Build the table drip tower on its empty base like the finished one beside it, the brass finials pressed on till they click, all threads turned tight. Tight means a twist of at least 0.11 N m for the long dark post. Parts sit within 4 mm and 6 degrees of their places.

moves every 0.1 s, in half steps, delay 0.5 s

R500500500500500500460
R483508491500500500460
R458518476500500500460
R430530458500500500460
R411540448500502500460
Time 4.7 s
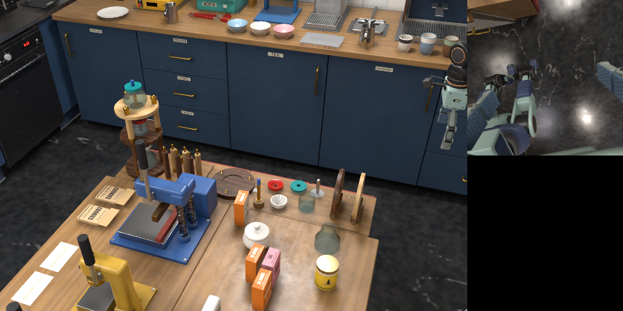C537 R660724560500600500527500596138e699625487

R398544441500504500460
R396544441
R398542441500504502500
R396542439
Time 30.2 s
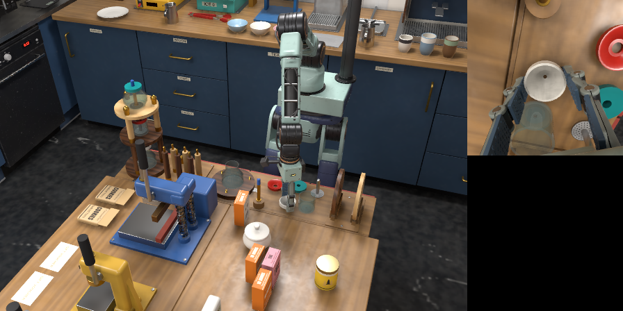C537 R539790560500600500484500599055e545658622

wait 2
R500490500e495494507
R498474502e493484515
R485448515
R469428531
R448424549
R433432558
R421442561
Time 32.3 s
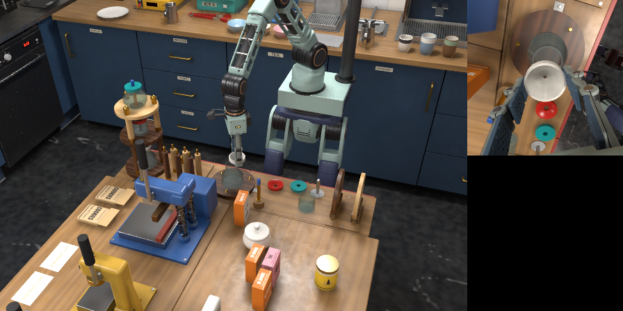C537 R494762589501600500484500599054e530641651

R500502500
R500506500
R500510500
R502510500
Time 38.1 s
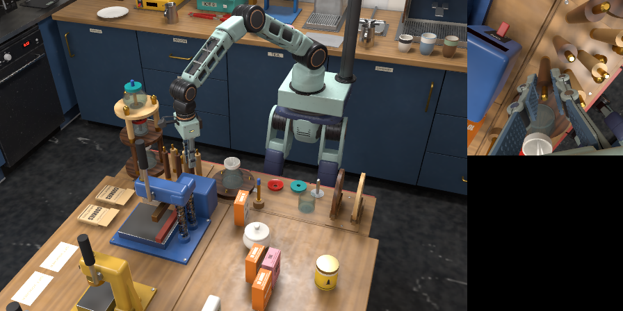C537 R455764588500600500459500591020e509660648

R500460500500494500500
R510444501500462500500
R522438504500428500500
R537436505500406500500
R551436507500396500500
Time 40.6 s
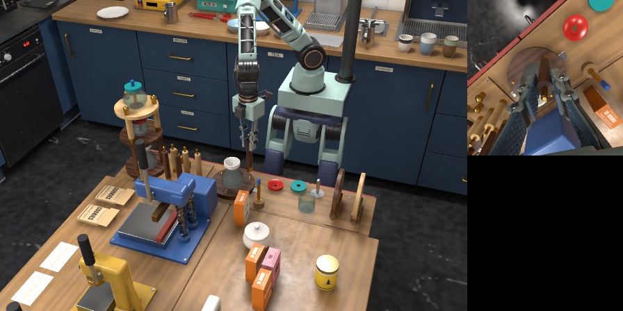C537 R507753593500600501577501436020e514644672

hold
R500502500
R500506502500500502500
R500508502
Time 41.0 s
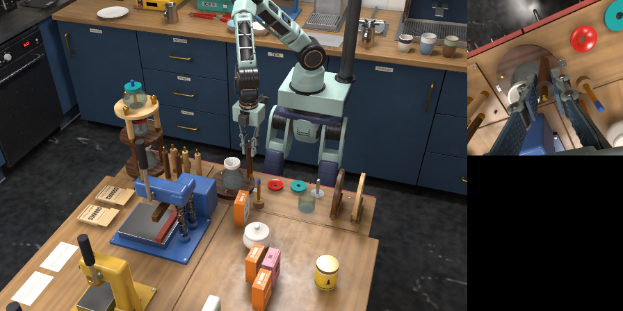C537 R507758593500600501588501453020e509648671

R500508500
R500508500
R500508500
R500508500
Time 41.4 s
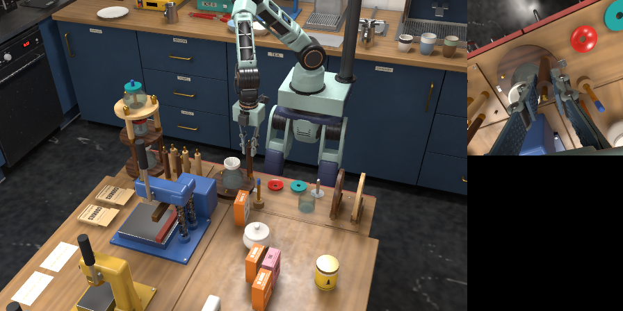C537 R507758593500600501588501453020e509648671

R500508500
R500508500
R500508500
R500500500
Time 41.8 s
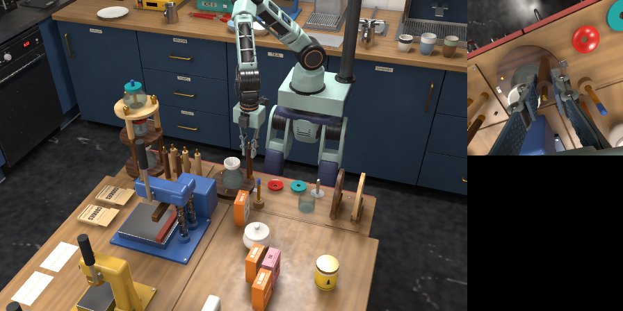C537 R507760593499600501588501453020e509649670

hold
hold
hold
hold
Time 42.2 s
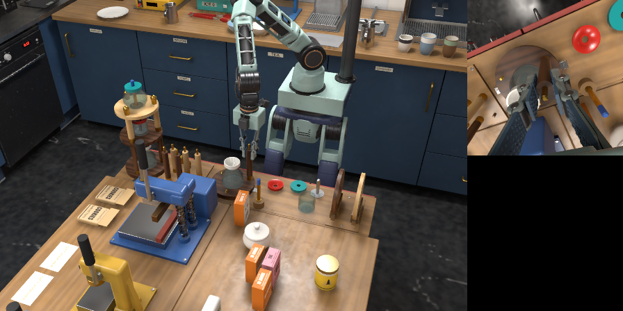C537 R507761593499600501588501453020e508649670

hold
R500500502500548500500
R500500502500596500500
R500500502500612500500
R500500500500614500500
R500500500500614500500
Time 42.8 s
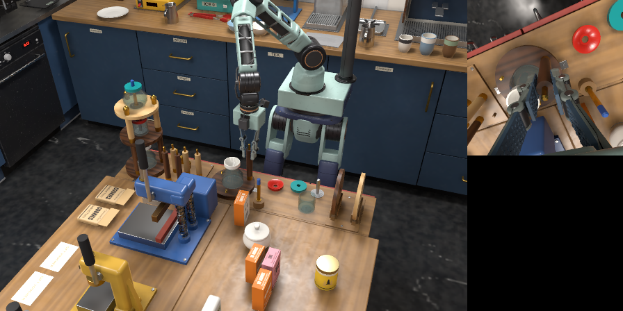C537 R507761593499600501588501453020e508649670

R500500500500614500500
R500500500500616500500e531484483
R500500500500614502500
R500500500502614500500
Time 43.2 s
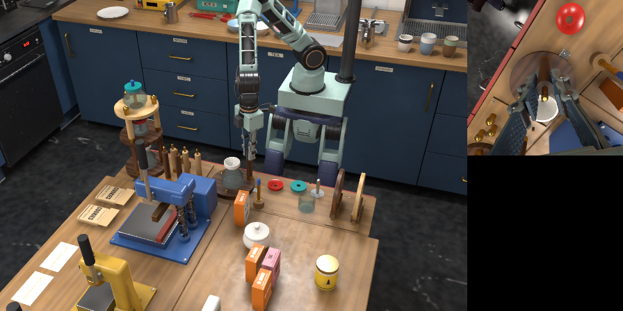C537 R507761593499600501540501408020e514645667

R500500500500614500500
R500500500500616500500
R500500500502614500500
R500500500502614500500
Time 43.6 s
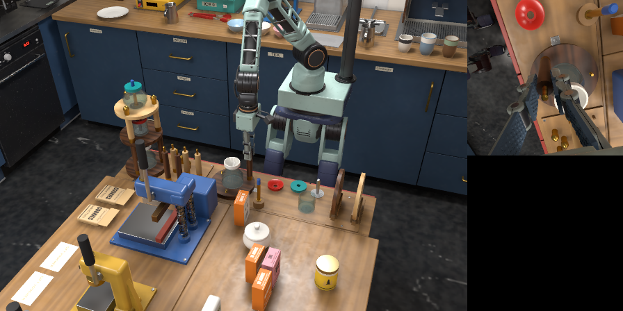C537 R507761593500600501456501410020e521641663

R500500500500614500500e523494488
R500500498500614500500
R500500498500616500500
R500500498500614500500
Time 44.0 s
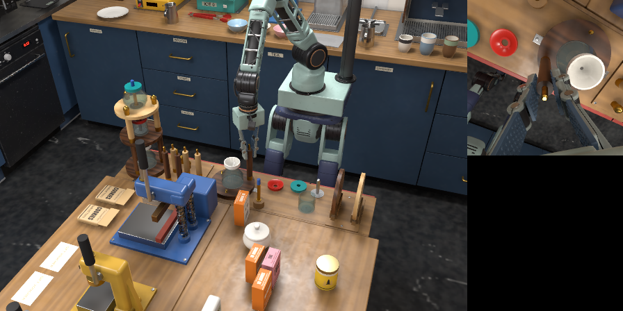C537 R507761593500600500401500484020e530637658

R500500498500612500500
R500500500500614500500
R500500500500614500500
R500500500500614500500e519498490
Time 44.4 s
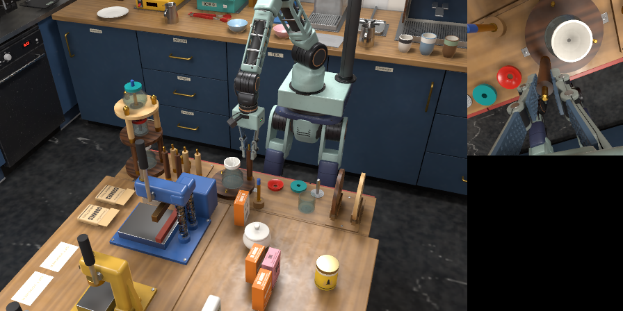C537 R507761593500600500418500557020e534636656

R500500500500616500500
R500500500500616500500
R500500500500616500500
R500500500500616500500
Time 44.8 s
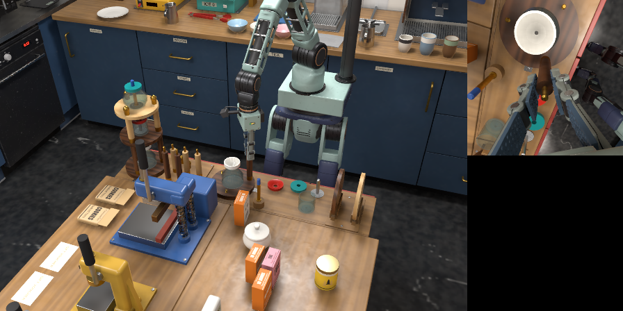C537 R507761593500600499489501599020e540635653

R500500500500614500500
R500500500500614500500
R500500500500614500500
R500500500500612500500
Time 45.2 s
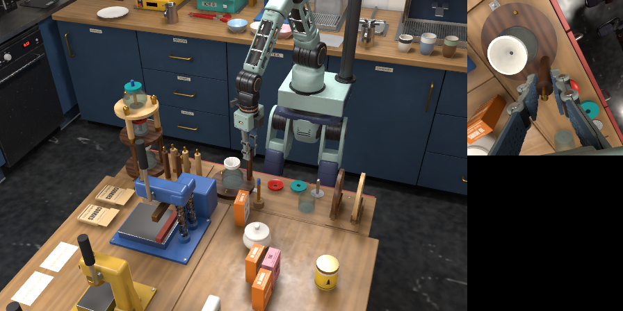C537 R507761593500600499568501573020e545635650

R502500500500608500500
R502500500500568500500e523506484
hold
hold
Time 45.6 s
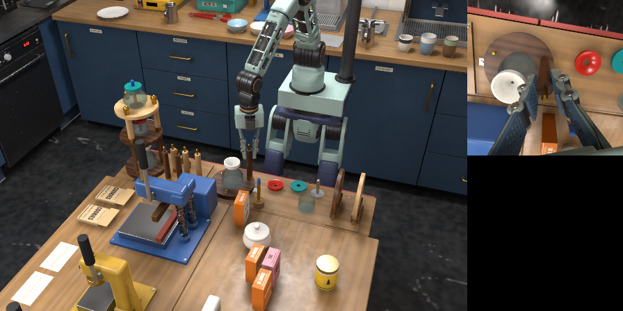C537 R507761593499600499599501486020e551636645

hold
R500500500500500500511
hold
R500500500
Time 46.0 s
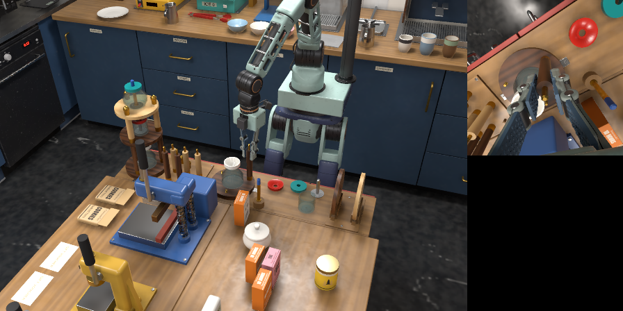C537 R507761592499600500579501439020e555636643

hold
R500500500500474500500
R500500500500426500500
R498500500500392500500
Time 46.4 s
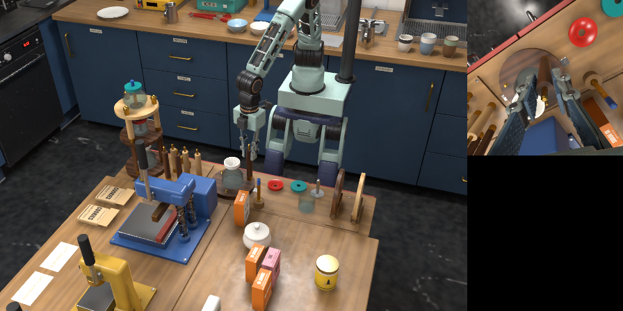C537 R507761592499600500579501438028e556637642

R498500500500382500500
R500500500500382500500
R502500502500380500500
R500500502500380500500
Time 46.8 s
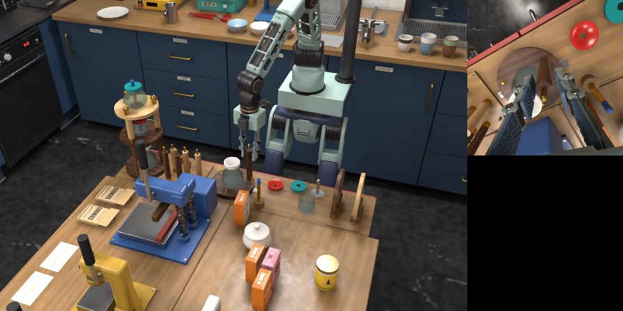C537 R507761592499600500587501451031e555636643

R500500500500380500500
R500500500500382500500
R500498500500382500500
R500498500500380500500
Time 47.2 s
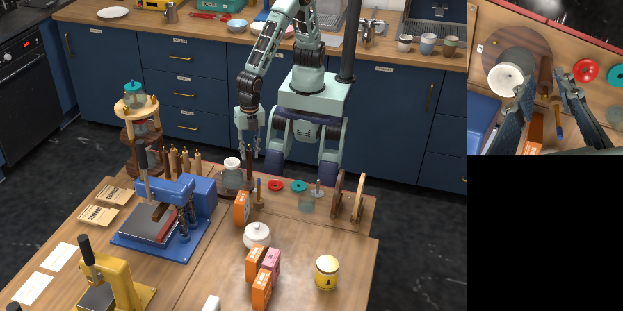C537 R507761592499600499593501536031e550636646

R500500500500382500500e469502517
R500502500500380500500
R498500500500380500500
R500500500500380500500
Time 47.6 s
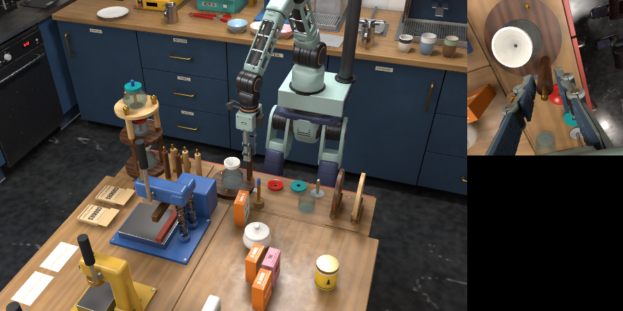C537 R507761593500600499529501596031e546635649

R500500500500380500500
R500500500500380502500
R500500500500380502500
R500500500500382500500
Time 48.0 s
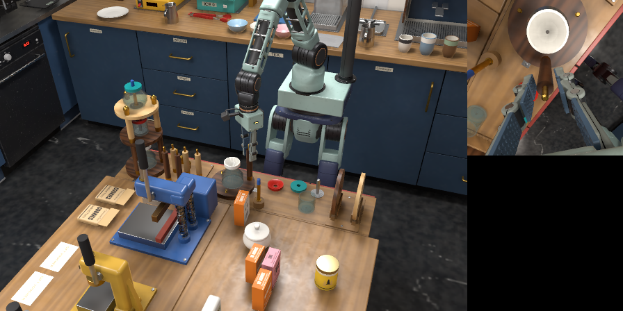C537 R507761593500600499444501583031e540635653

R498500500500380500500e465510517
R498500500500382500500
R500500500500380500500
R502502500500382500500
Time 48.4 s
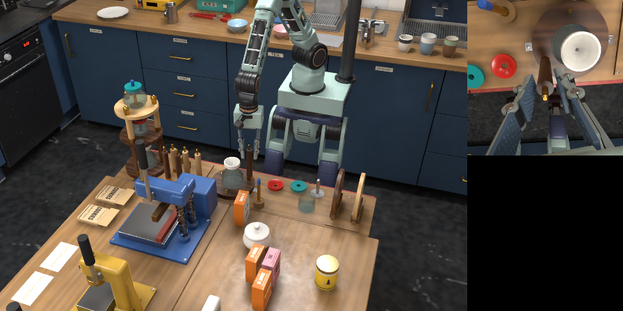C537 R507761593500600500400500497031e534637657

R500502500500380500500
R500500502500382500500
R500500500500382500500e462520522
R500500500500382500500
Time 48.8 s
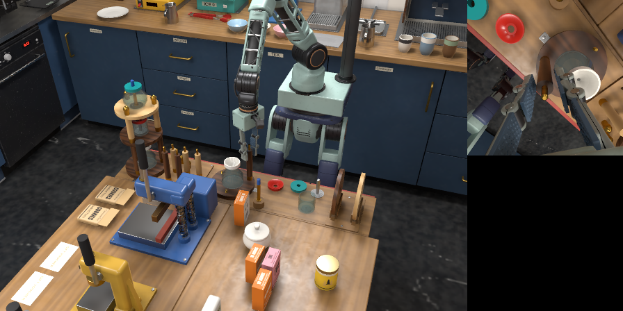C537 R507761593500600500432500427031e528638660

R498500500500380500500
R500500500500406500481
R500500500500454500500
hold
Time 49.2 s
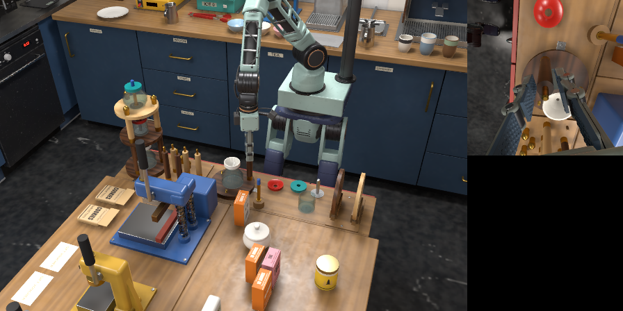C537 R507761593500600501515501401031e521641663

hold
hold
hold
hold
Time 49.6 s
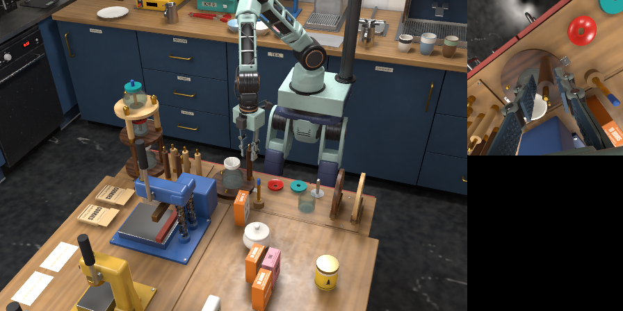C537 R507761593500600501578501438029e514645667

hold
R500502500500550500500
R500502500500600500500
R500502500500620500500
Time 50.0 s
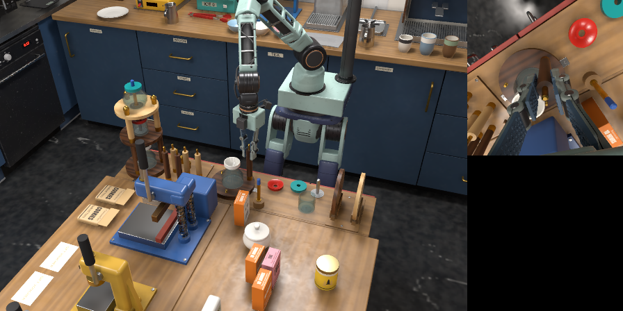C537 R507761593500600501579501439020e513646668

R500502500500620500500
R500502500500620500500
R500502500500618500500e531486483
R500502500500618500500
R500500500500622500500
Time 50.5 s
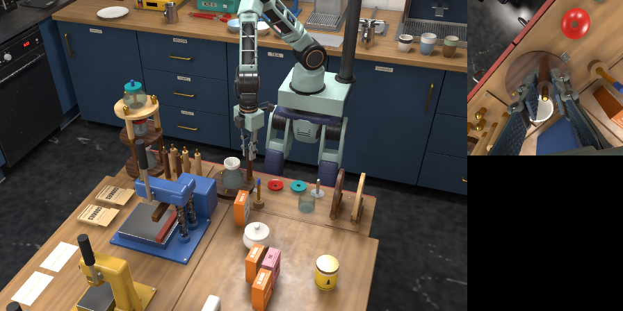C537 R507761593500600500552500415020e517644666

R500500500502620500500
R500500500502618500500
R500500500502620500500
R500500500500618500500
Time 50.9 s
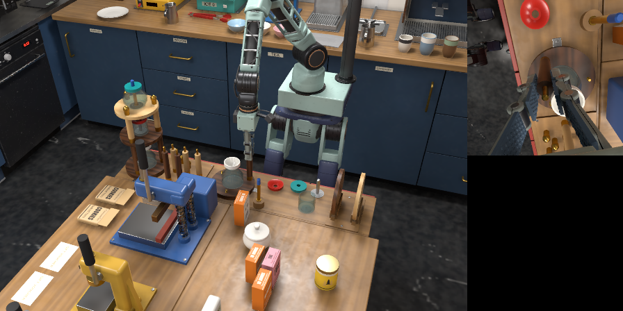C537 R507761593500600500467500406020e524640662

R500500500500618500500
R500500500500620500500e521496486
R500500500500618500500
R500500500500620500500
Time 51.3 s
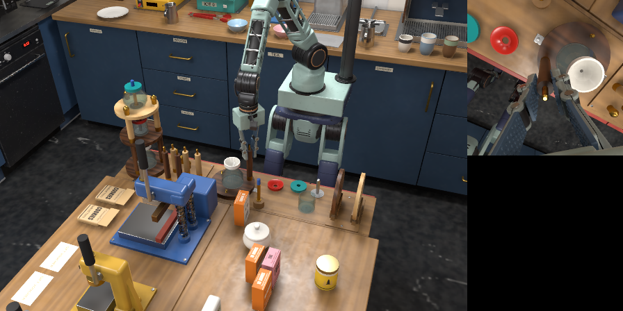C537 R507761593500600500405500468020e531637658

R500500500500618500500
R500500500500620498500
R500500500500618498500
R502500500500618500500
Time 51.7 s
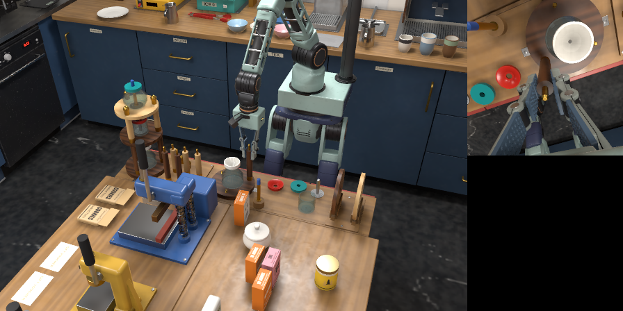C537 R507761593499600500416500554020e537636654

R502500500500620500500
R500500500500620500500
R500502500500620500500e519502488
R502502500500618500500
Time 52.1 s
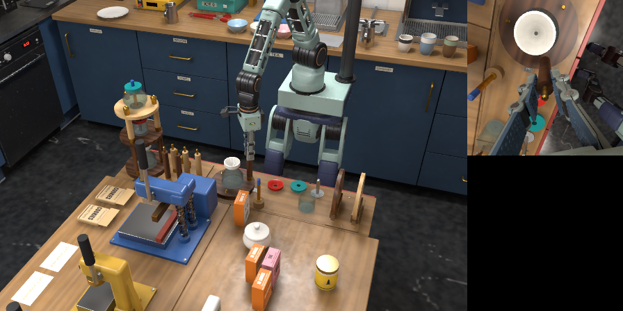C537 R507761593500600500490500600020e542635651

R502502500500618500500
R502502500500620500500
R502502500500620498500
R502502500502612498500
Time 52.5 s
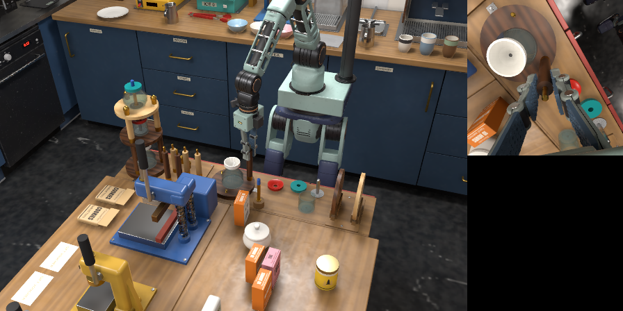C537 R507761593500600499572500569020e548635647

R502502500502568498500e522508480
R500502500500524500500
hold
hold
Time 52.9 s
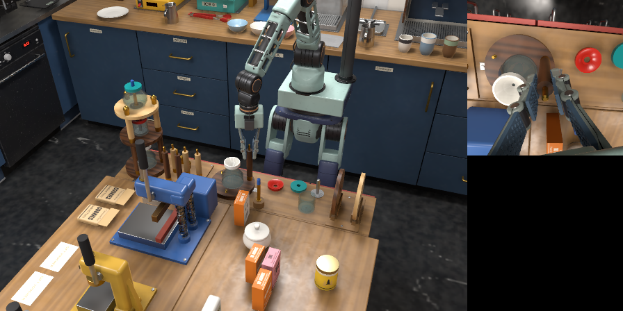C537 R507761593499600499599501488020e553636644

R502502500500500500511
hold
hold
hold
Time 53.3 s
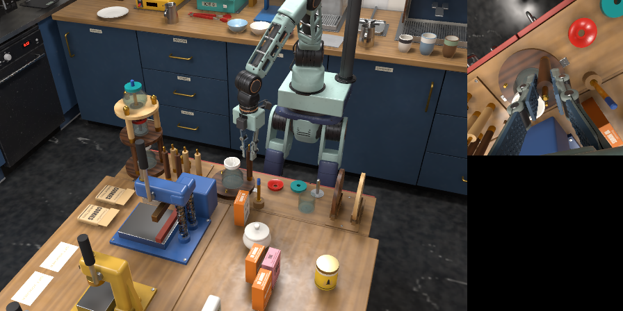C537 R507761593500600499579500439020e557637641

R498498500500490500500
R498498500500450500500
R498500500500406500500
R500500500500384500500
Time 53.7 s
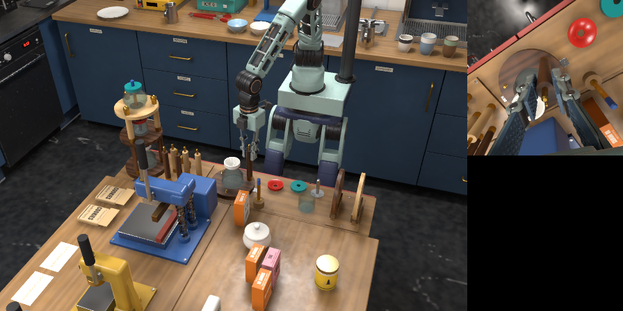C537 R507761593500600499579500438027e557637641

R500500500500380500500
R500500500500380500500
R498500500500382500500
R500498498498382500500
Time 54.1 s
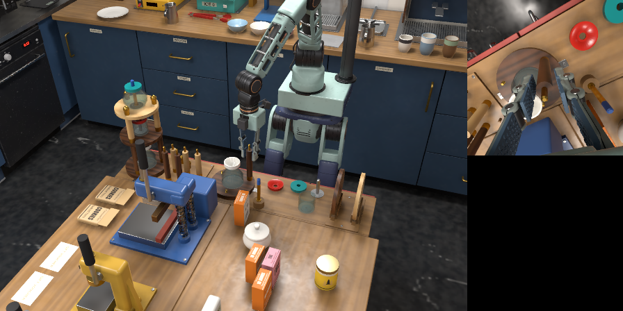C537 R507761593500600499587500451031e556637642

R500500500498380500500
R500500502500380500500
R500500500500380500500
R500500500500380500500
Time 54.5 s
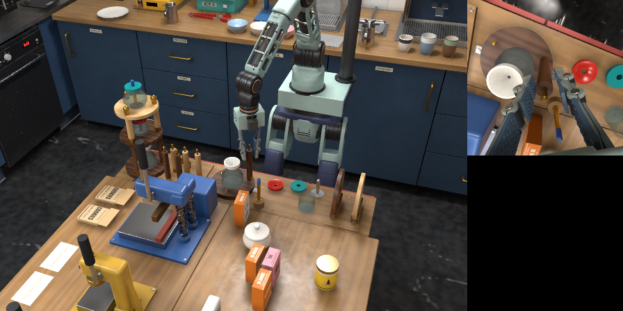C537 R507761593500600500593500537031e551636645

R500500500500380500500
R500500500500382500500e471502517
R500500500500382500500
R498500502500380500500
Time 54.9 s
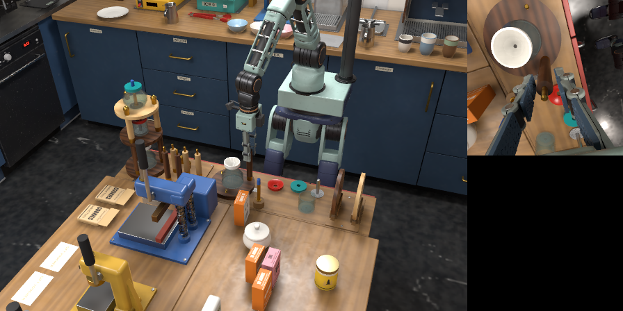C537 R507761593500600499530501595031e546635648

R500500500500380500500
R500500500500382500500
R500500500500380500500
R500500500500380500500
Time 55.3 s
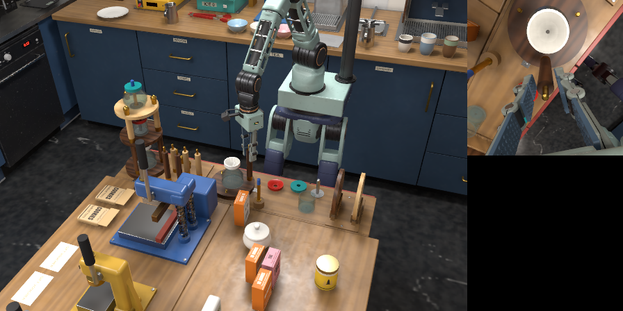C537 R507761593500600500444500583031e541636652

R500500500500382500500
R500500500500380500500e466508519
R498500500500382500500
R498500500500380500500
